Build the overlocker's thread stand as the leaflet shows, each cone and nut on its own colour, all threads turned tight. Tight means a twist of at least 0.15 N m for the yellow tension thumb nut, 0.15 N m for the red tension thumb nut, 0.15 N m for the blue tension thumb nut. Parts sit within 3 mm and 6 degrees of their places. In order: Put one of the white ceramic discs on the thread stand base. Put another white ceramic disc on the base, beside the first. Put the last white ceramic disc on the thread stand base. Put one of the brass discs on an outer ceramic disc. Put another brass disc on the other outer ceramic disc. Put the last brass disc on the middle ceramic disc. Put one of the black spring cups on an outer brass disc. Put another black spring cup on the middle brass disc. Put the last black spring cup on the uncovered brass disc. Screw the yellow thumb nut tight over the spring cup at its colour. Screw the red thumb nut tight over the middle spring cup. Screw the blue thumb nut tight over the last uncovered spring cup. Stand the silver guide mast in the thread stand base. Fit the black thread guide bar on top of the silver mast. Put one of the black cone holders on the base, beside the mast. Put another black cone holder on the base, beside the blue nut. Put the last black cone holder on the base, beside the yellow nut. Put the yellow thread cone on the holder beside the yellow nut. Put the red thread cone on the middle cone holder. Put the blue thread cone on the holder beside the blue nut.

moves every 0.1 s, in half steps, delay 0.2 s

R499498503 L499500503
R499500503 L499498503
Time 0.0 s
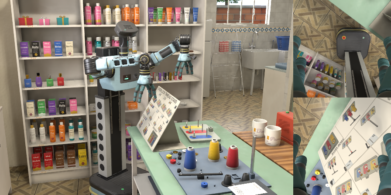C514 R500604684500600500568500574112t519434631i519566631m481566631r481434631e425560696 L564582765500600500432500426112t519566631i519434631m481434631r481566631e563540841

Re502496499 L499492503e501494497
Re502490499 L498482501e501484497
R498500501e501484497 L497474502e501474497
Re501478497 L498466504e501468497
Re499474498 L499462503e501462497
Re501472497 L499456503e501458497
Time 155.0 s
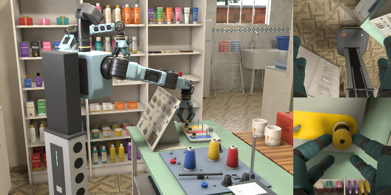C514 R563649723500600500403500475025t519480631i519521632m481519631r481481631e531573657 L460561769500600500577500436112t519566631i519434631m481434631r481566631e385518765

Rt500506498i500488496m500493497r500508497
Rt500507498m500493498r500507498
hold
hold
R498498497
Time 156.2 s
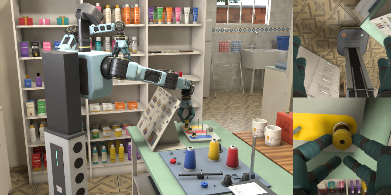C514 R564649723500600500401500486022t518481631i519520631m481509628r481491628e530573657 L460561770500600500577500436112t519566631i519434631m481434631r481566631e384518765

R517496486500636500500
R515496482500636500500
R511496480500636500500
R508496477500636500500
R502496476500636500500e508500486
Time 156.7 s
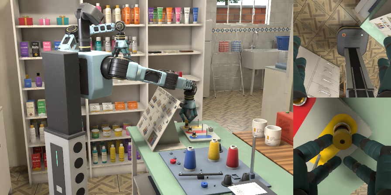C514 R568649722500600500433500574022t518481631i519520631m481509628r481491628e530574657 L460561770500600500577500436112t519566631i519434631m481434631r481566631e384518765

R498496476500636500500e509496479
R493496476500634500500
R489496476500634500500
R486496480501634502500
R481496483501634502500
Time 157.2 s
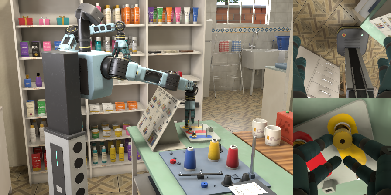C514 R569649717501600500533500594022t518481631i519520631m481509628r481491628e532574651 L460561769500600500577500436112t519566631i519434631m481434631r481566631e384518765

R479496487501636502500e504500484
R479496491500636500500e503498489
R476496495500634500500e501502495
R477496500500634500500e498506497
R477496504501634502500e498508504
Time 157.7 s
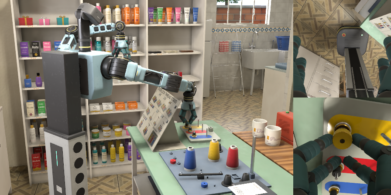C514 R565649714500600500596500527022t519481631i519520631m481509628r481491628e534574646 L460561769500600500577500436112t519566631i519434631m481434631r481566631e385518765

R480496509501636502500e495506507
R482496513502636499500e495506512
R486496515502636499500e495506515
R491496517500630500500
R495496515500610500500
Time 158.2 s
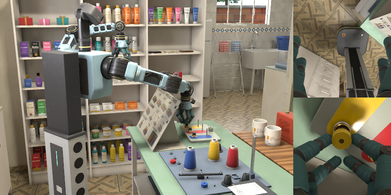C514 R561649715500600500570500429022t519480631i519519631m481509628r481491628e533576646 L460561770500600500577500436112t519566631i519434631m481434631r481566631e384518765

R497496511500584500500
R499496505501550497500
hold
R499496498500506500500
R498496497
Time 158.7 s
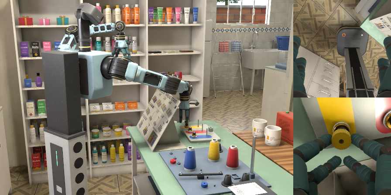C514 R559649719500600500488500401022t518480631i519519631m481509628r481491628e532577649 L460561770500600500577500436112t519566631i519434631m481434631r481566631e384518765

R498496497500500500500
Rt500505499i500492498
Rt500502499i500497499
Rt500499500i500501500m500501500r500499500
Rt500497500i500503500m500503500r500497500
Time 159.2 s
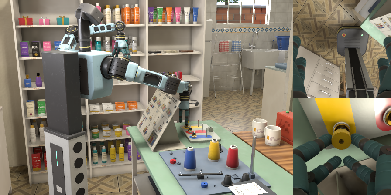C514 R559649719500600500486500401022t518480631i519519631m481509628r481491628e532577649 L460561770500600500577500436112t519566631i519434631m481434631r481566631e384518765

Rt500496500i500505500m500506501r500494501
Rt500495500i500505500m500511502r500489502
Rt500498500m500511502r500489502
Rt500501500m500509502r500491502
R497498499500496500500r500494501
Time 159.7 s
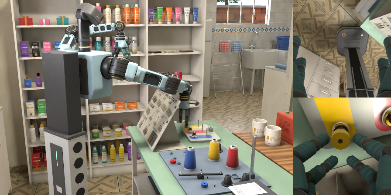C514 R560649719500600500486500401033t518474631i519524632m481517629r481484630e532577649 L460561769500600500577500436112t519566631i519434631m481434631r481566631e385518765

R498498497500476500500m500503501
R498498492500450500500
R499498487500416500500
R502498480500388500500m500501500r500499500e506490487
R507498480500372500500e506488487
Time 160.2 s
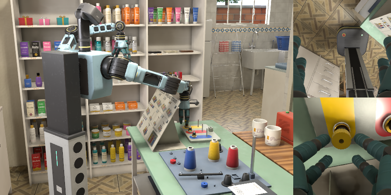C514 R559649718500600500506500400033t518476631i519525632m481524631r481476631e532577648 L460561769500600500577500436112t519566631i519434631m481434631r481566631e385518765

R511498480500368500500e506490490
R514498485500366500500e502492496
R516498488500366500500
R518498492500366500500
R519498496500366500500
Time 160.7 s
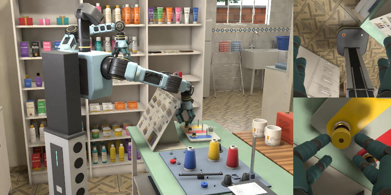C514 R562649714500600500582500443033t518476631i519525632m481524631r481476631e534575645 L460561769500600500577500436112t519566631i519434631m481434631r481566631e385518765

R517498502500364500500
R517498506500364500500
R517498509500366500500e494492529
R515496514500366500500
R512496516502366499500
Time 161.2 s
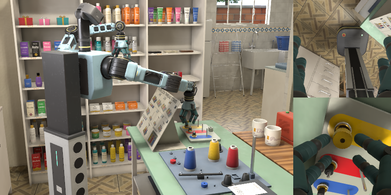C514 R566649714500600500589500545033t518476631i519525632m481524631r481476631e533575647 L460561769500600500577500436112t519566631i519434631m481434631r481566631e385518765

R507498519502366499500
R500498521501366497500
R496498521499364498500
R492498518499364498500
R488498516500366500500e491494524
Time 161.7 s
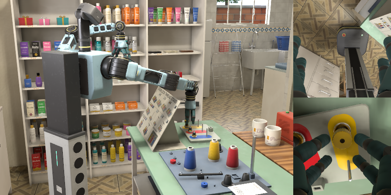C514 R569649719500600500494500600033t518476631i519525632m481524631r481476631e531574654 L460561769500600500577500436112t519566631i519434631m481434631r481566631e385518765

R483498514500366500500e494494517
R481498511500366500500e495494512
R479498508500366500500
R477498504500370500500t500506499i500494499m500495500r500504500
R479498500500388500500
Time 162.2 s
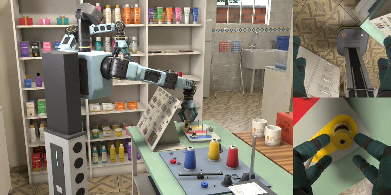C514 R566649723500600500409500542033t518476631i519525632m481524631r481476631e530573658 L460561769500600500577500436112t519566631i519434631m481434631r481566631e385518765

R485498497500416500500t500505500i500494500m500495500r500504500
R491498496502450499500t500499500i500495500m500495500r500504500
Ri500500499r500504500
Rt500502500i500498499m500499500r500501500
Rt500506499i500492498m500495499r500504499
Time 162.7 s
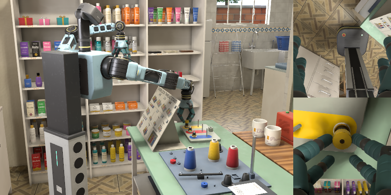C514 R563649723500600500404500474025t518479631i519520632m481518631r481481631e531573656 L460561769500600500577500436112t519566631i519434631m481434631r481566631e385518765

Rt500508498i500488497m500492497r500508497
R497498499500504500500
R500498500500524500500t500507498i500488496m500494498r500506498
R505500501500550500500
R512500500500584500500
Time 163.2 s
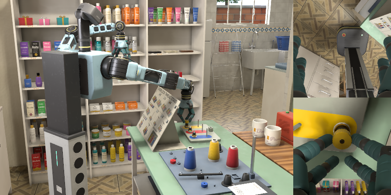C514 R563649723500600500403500475022t518481631i519519631m481511629r481488628e531573656 L460561769500600500577500436112t519566631i519434631m481434631r481566631e385518765

R514500496500612500500e494496517
R517500493500628500500
R516498488500634500500
R514500485500634500500
R512500481500634500500
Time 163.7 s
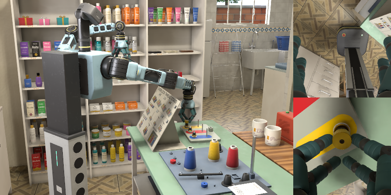C514 R566649723500600500413500549022t518481631i519519631m481508628r481490628e530573658 L460561769500600500577500436112t519566631i519434631m481434631r481566631e385518765

R509500479500634500500
R503500477500636500500e507500484
R498500476500636500500
R494498478500634500500
R490500478500634500500
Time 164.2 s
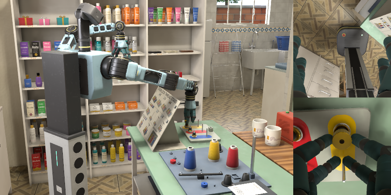C514 R569649719500600500501500600022t518481631i519519631m481508628r481490628e531574655 L460561769500600500577500436112t519566631i519434631m481434631r481566631e385518765

R486500480500634500500
R481500483500636500500e507498475
R479500487500636500500
R479500491500634500500
R476500495500634500500
